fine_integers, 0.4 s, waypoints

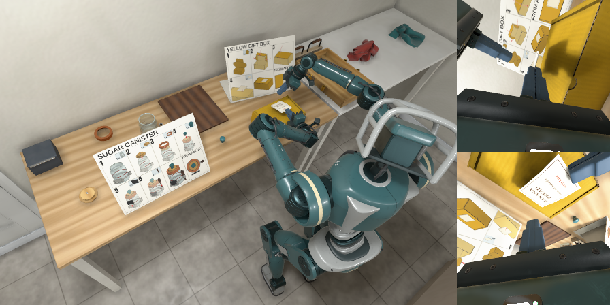R 647 -11 198, 15 40 -91, -93 36 1, 0. L 556 -23 146, 99 -1 -16, -16 -4 -99, 0. Base. Camera -230 644 1159, 52 -25 -82, -34 -94 7
64704,-1130,19757,-15617,22798,3544,0,55554,-2282,14563,-13531,13173,-11646,3,0,0,0

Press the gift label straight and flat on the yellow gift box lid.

64397,-726,19667,-15554,22825,3526,25,55577,-2257,14595,-13544,13200,-11649,0,-17,-11,-4
